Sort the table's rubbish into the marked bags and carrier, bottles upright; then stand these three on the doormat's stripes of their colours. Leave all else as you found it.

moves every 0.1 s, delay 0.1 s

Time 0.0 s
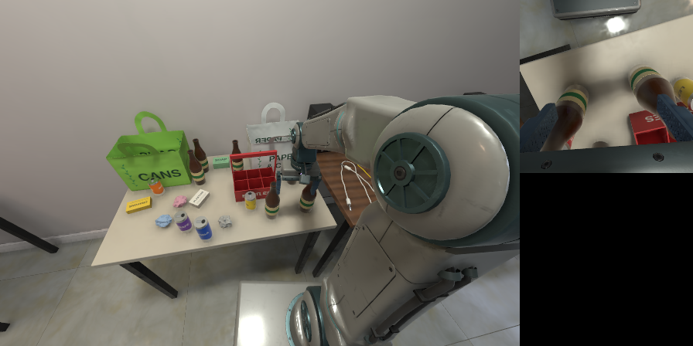C543 R526621352500600500400500502110e532521275 E501544

hold
R500498500
R500493500e500493500
R500486500e500486500
R500480500e500480500
R500476500e500479499
R500473500e500478498
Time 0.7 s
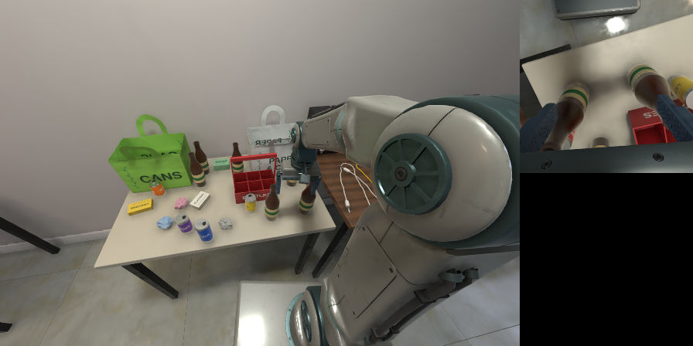C543 R526620352500600500400500502110e532520274 E501544

R500475500e500478499
R500478500e500478500
R500479500e500478501
R500479500e500478500
R500478500e500478500
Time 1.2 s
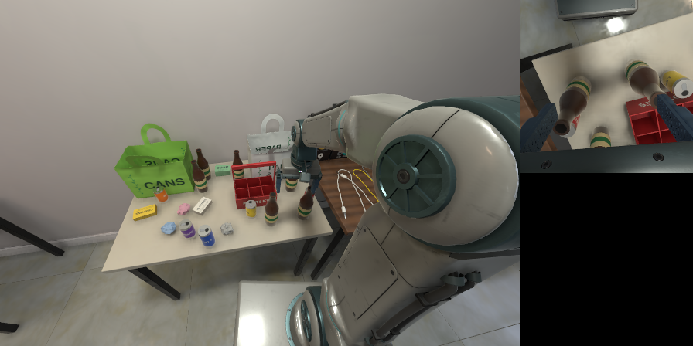C543 R526619352500600500400500502110e532520274 E501544

R500478500e500478500
R500479500e500478500
R501479500e500478500
R501479500e500478500
R500478500e500478500
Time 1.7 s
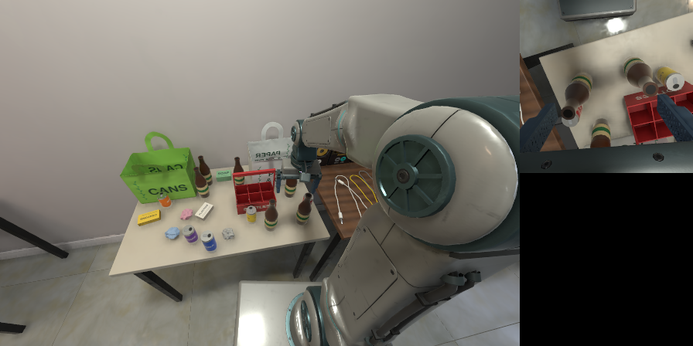C543 R527619352500600500400500502110e532520274 E501544

R500478500e500478500
R500482500e500478502
R500488500e500482503
hold
hold
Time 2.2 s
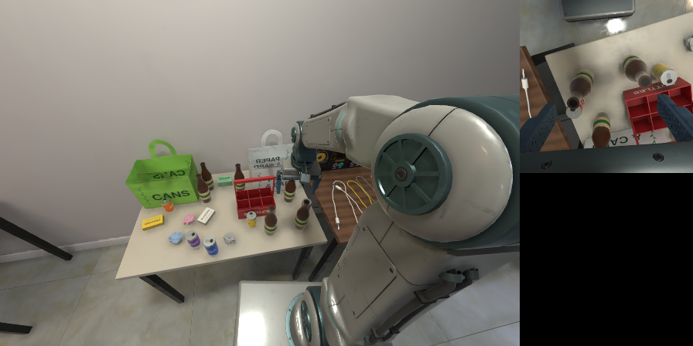C543 R526621352500600500400500502110e532521275 E501544

hold
hold
hold
B499500501
B494500508
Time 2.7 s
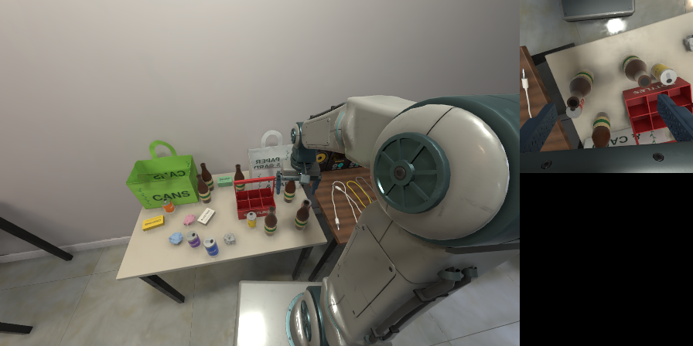C543 R526621352500600500400500502110e532521275 E501544

B484500520
B471499536
B460498550
R499499498 B451497561
B444497567
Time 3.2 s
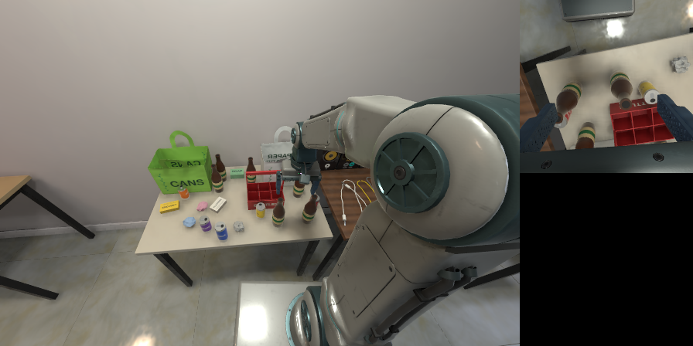C543 R526621352500600500400500502110e532521274 E501544

B439496573
R500499499 B435495578
B434495582
B434495579
B438495574
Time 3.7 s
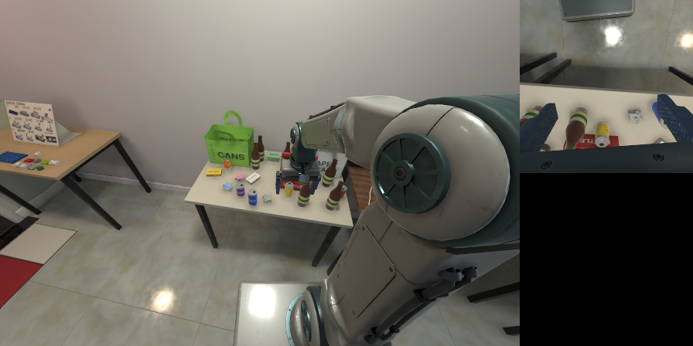C543 R526620352500600500400500502110e532521275 E501544

B443496569
B450497559
B458498548
B469498537
R501500501 B480499524
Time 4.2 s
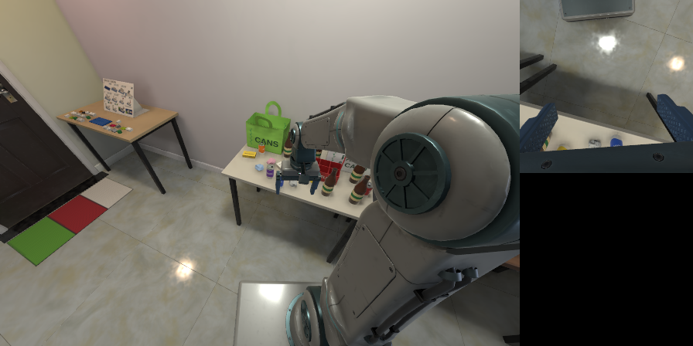C543 R526620352500600501400500502110e532521275 E501544

B493499510
R502501501 B506499509
B521500522
R500501502 B536501544
R498500502 B549502562
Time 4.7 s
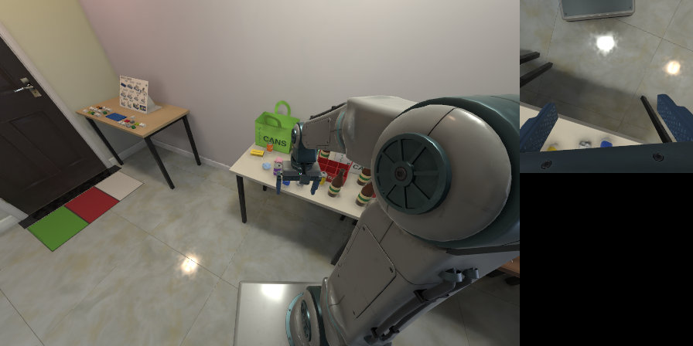C543 R526620352500600501400500502110e532521275 E501544

B558503572
R499500501 B563504577
B564505578
B560505574
B553504564
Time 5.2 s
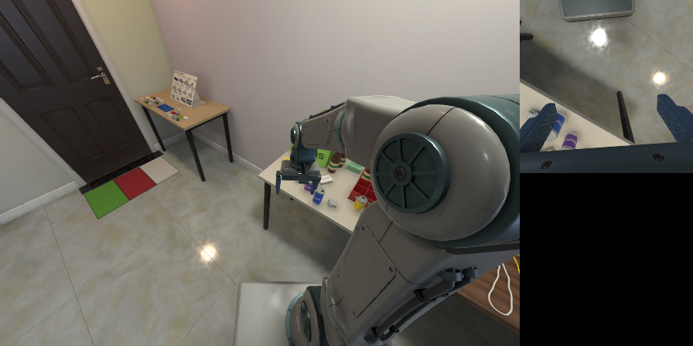C543 R526621352500600500400500502110e532521274 E501544

B543503550
B530502534
R501500499 B515501516
R502499498 B508501498
B513501480
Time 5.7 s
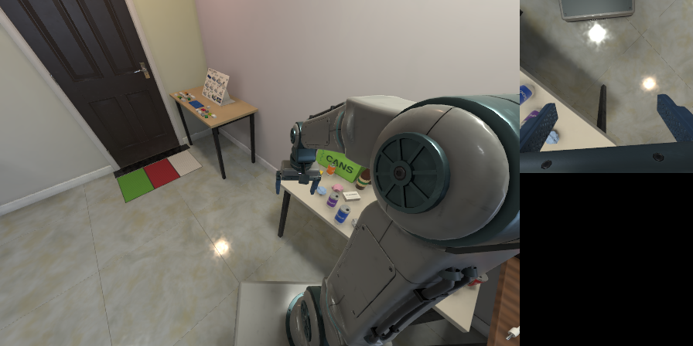C543 R526620352500600500400500502110e532521275 E501544

B527500465
B541499450
R501501502 B552498438
B560497429
B565496422
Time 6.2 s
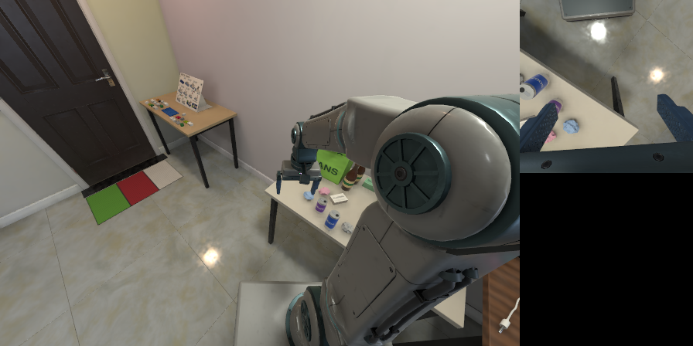C543 R527620352500600500400500502110e532521275 E501544

B568495418
B569495418
R501500500 B567495422
B562496428
B554496436
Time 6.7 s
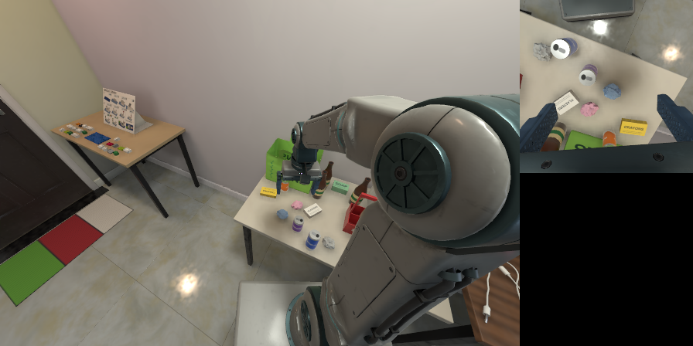C543 R527621352500600500400500502110e532521274 E501544

B545497447
B534498461
B522499478
R499499498 B509499492
R498499498
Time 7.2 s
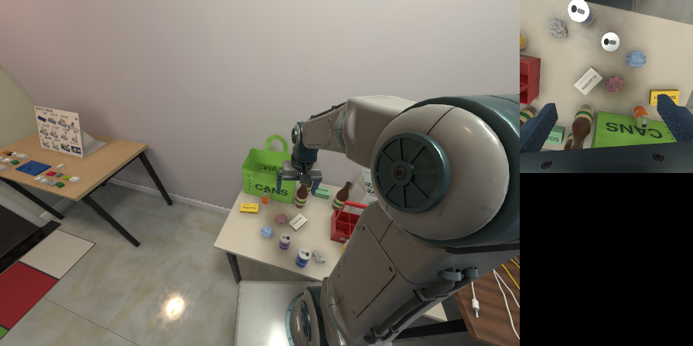C543 R527621352500600500400500502110e532521274 E501544

hold
hold
hold
hold
R501501501 B500500500
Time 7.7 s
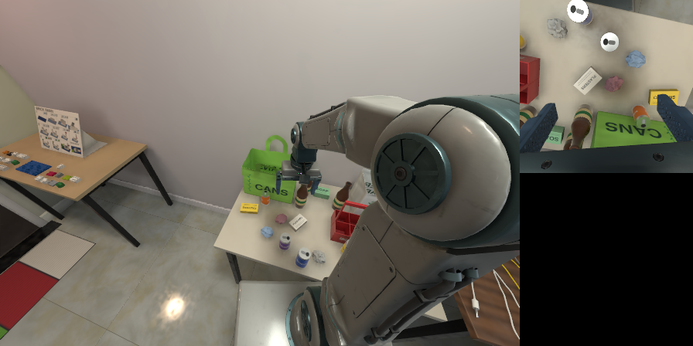C543 R526620352500600500400500502110e532521275 E501544

R506506511500497500500
R512512522500493500500
R518518533500489500500
R521521539500487500500
R523522542500487500500
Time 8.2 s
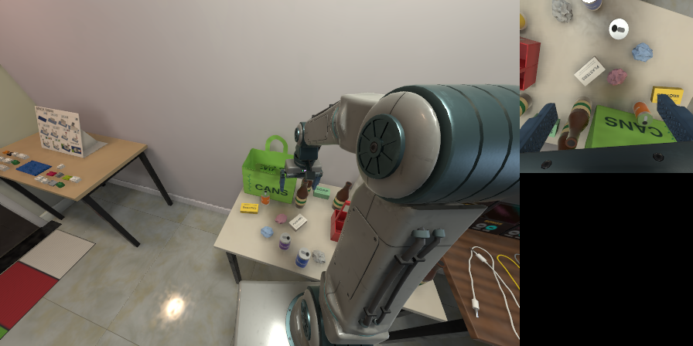C543 R533627364500600500401500488110e533524289 E501544

R523523543500486500460
R523523544501486500460
R523522544501486500462
R523522543500486500500
R522521541500487500500
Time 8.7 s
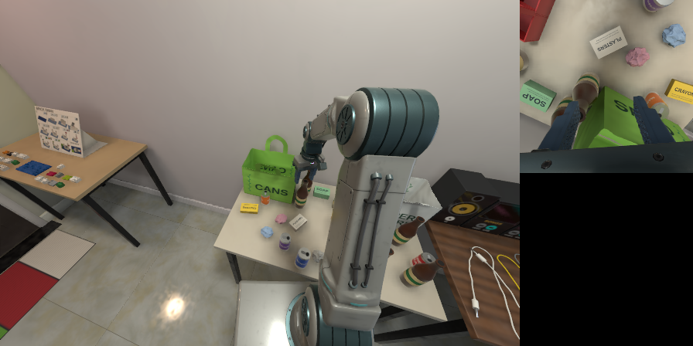C543 R545638386500600500407500464058e539534312 E501544

R518518535501489500500
R514513527501492500500
R508507514
R503502505
hold
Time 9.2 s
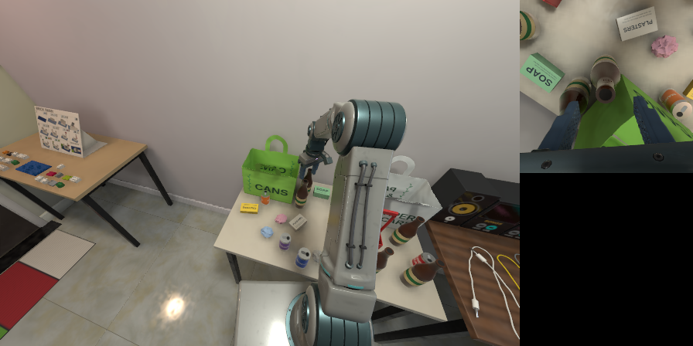C543 R551644397500600500411499454058e542541323 E501544

hold
hold
hold
R499512502
R499525503500499500500
R499534503
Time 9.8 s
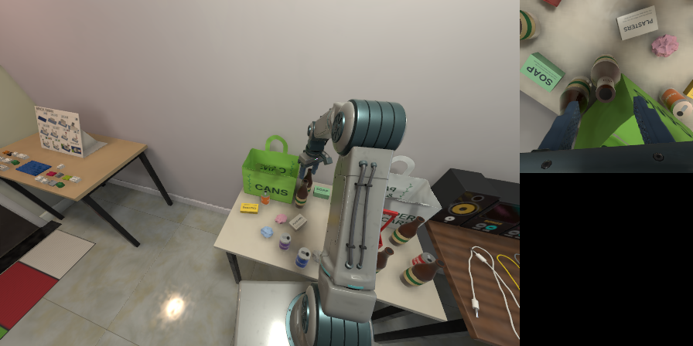C543 R551647398500600500411500454058e543543325 E501544

R500534501
R500530500
R500524500500500500460
R500515500500500500460
R500507499500500500460
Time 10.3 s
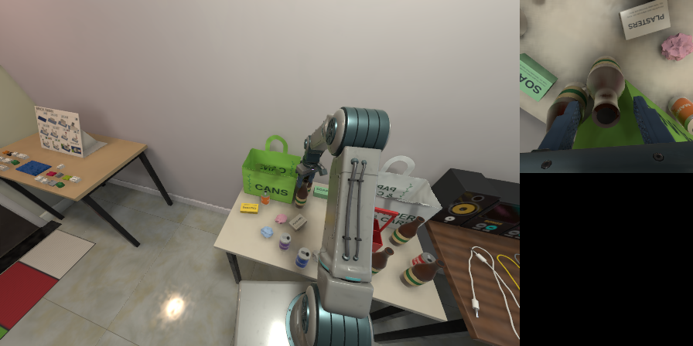C543 R550662399500600500412499453041e544548331 E501544

R500501500500500500487
hold
hold
R500501499
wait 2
R502488499500501500500
R505475498500502500500
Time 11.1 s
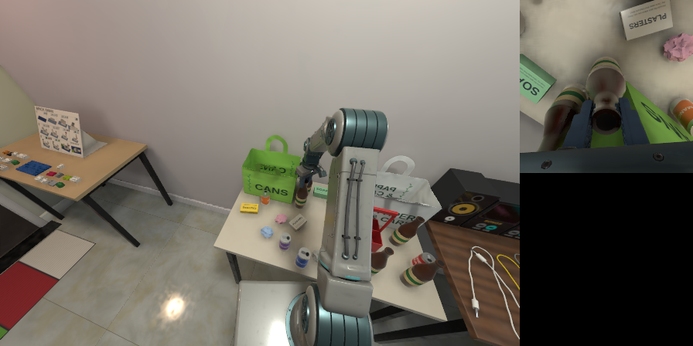C543 R550662399500600500412500453026e544548330 E501544

R512467496500507499500
R519468492499512499500
R526470489499515500500
R532472486499517500500
R537477482499518500500
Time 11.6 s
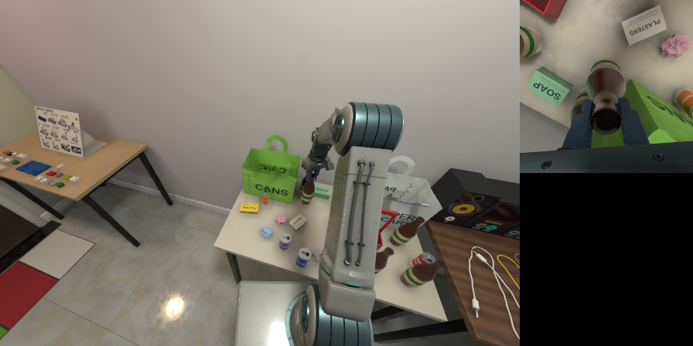C543 R559647395500600499405500469026e545541322 E501544

R538481481498518500500
R539486478498518499500
R540490476499518499500
R538496473499518500500
R535500473499518500500
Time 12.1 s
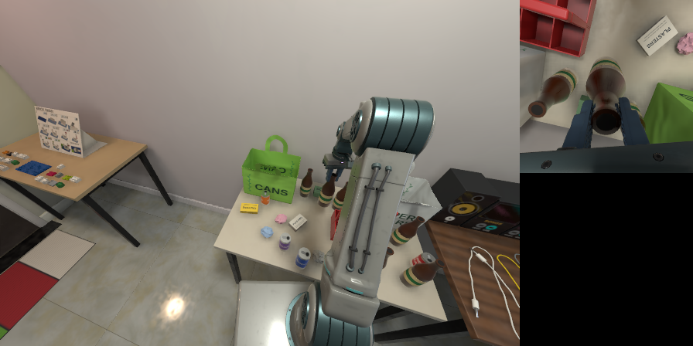C543 R579640384500600497400500501026e550537315 E501544

R532503472498517500500
R530504472498516500500
R525503477499513500500
R517502484499509500500
R508501492499505500500
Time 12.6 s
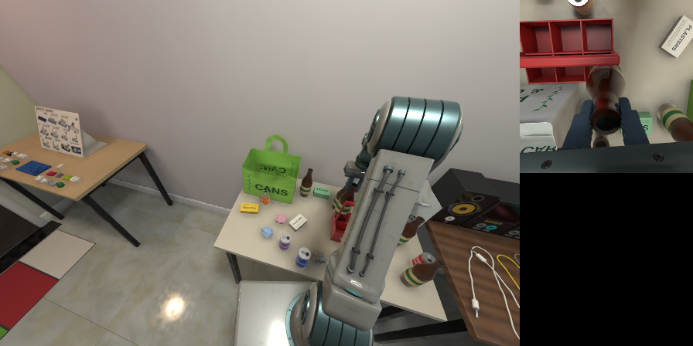C543 R593641371498600495404500528026e554536312 E501544

hold
hold
hold
R501501503
R501505504
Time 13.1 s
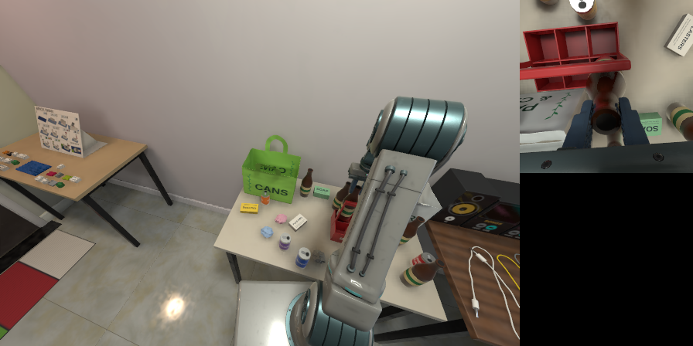C543 R595642370498600494405500531026e554536312 E501544

R501509503
R500513500501500500500
R499517497502500499500
R499522494504500499500
R498527494504500499500
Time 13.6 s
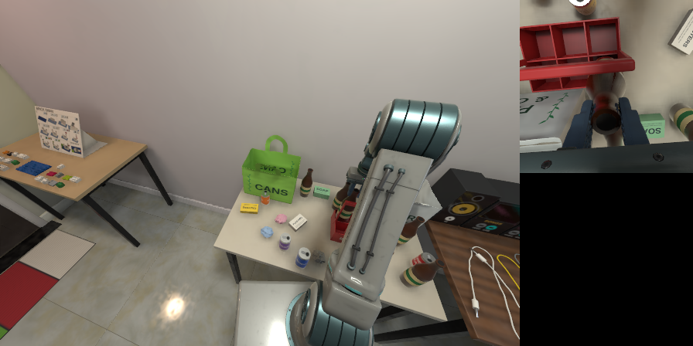C543 R595650370499600497405500530026e556538314 E501544

R499529494504500500500
R499524497
R500517499
R500510500
R500506500
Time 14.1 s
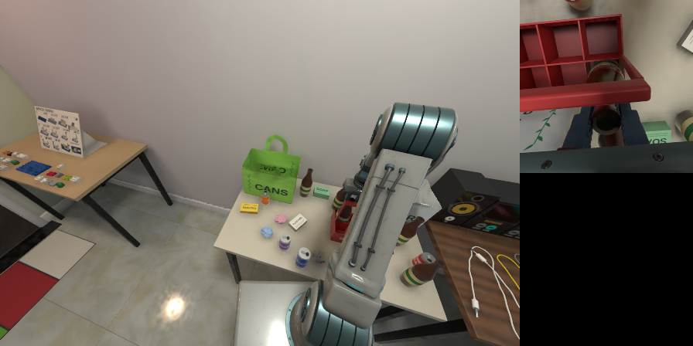C543 R595661368499600501405499530026e559541317 E501544

hold
hold
R500499500500500500518
R500495500
R500483500
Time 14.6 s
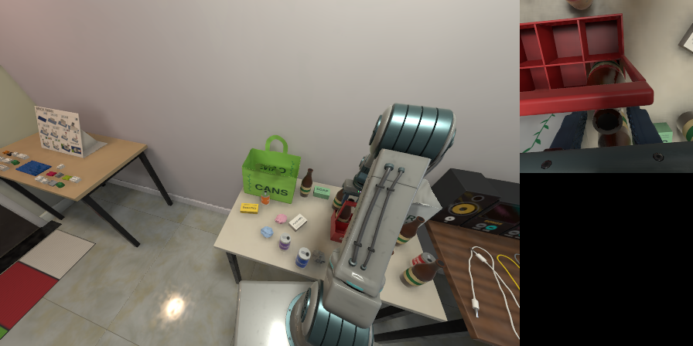C543 R595661368499600501405499531044e558541317 E501544

R500469499
R502456494
R505451486
R510457471
R514469457
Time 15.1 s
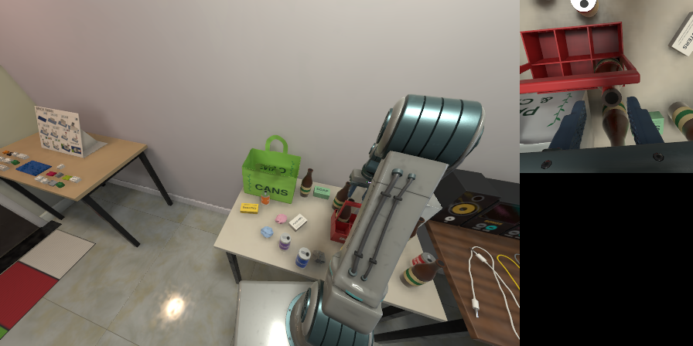C543 R597641363499600501405499530044e554532305 E501544

R515485448
R514496445499499499514
R512506443
R511511443
R511513444
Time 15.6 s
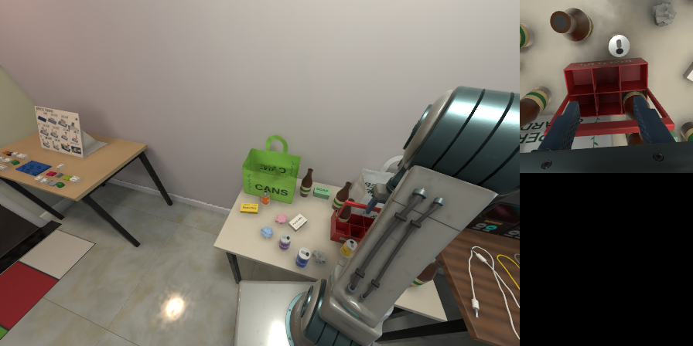C543 R603639335500600501404500530058e552526289 E501544

R511513446
R509511454
R507508464
R504505481
R502502493
